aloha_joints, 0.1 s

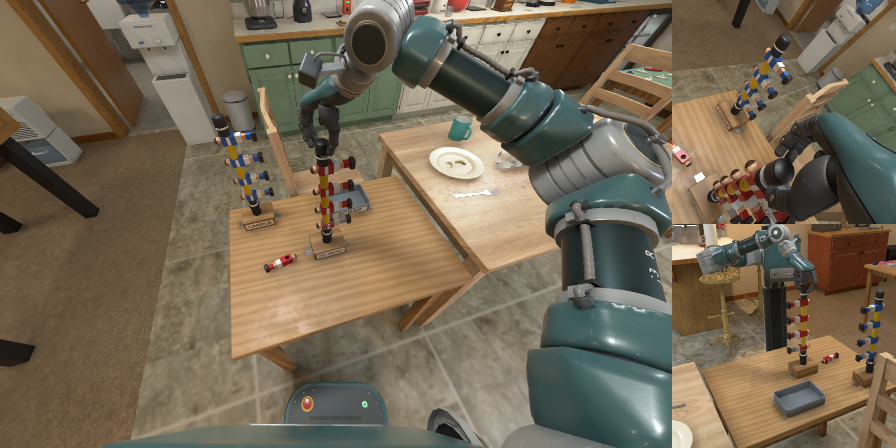R joints 96 31 -72 97 84 -76 22, 550 30 391, -1 0 -100, 70 72 -1, 34, tips 15 22 124, 24 71 125, 6 71 125, -10 40 66, -22 39 59. Torso joints 639. Base. Head 0 51. Camera 129 -3 654, 62 1 -78, 1 -100 0
[1.676, 0.538, -1.260, 1.698, 1.472, -1.329, 0.388, 0.35, 0.015, 0.022, 0.124, 0.024, 0.071, 0.125, 0.006, 0.071, 0.125, -0.010, 0.040, 0.066, -0.022, 0.039, 0.059, 0.639, 0.000, 0.000, 0.000, 0.007, 0.894]

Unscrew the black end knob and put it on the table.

[1.677, 0.539, -1.260, 1.702, 1.472, -1.330, 0.390, 0.35, 0.015, 0.023, 0.124, 0.024, 0.071, 0.125, 0.006, 0.071, 0.125, -0.010, 0.040, 0.066, -0.021, 0.039, 0.059, 0.639, 0.000, 0.000, 0.000, 0.006, 0.894]
